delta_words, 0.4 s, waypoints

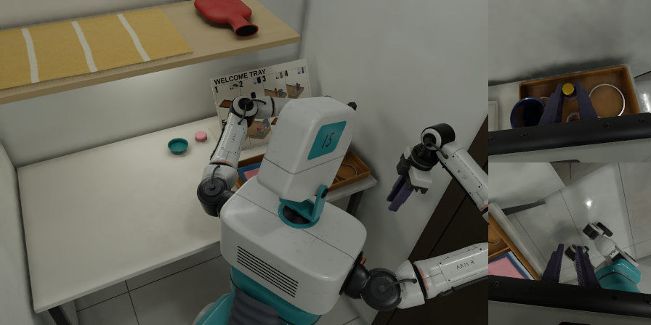R 466 888 780, -15 99 2, -12 0 -99, 25. L 421 1028 1183, 44 87 20, 41 0 -91, 24. Base. Camera 1085, 2 69 73, 100 -3 0

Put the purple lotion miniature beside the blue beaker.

R right 0 L right 0 open 14 B500500500
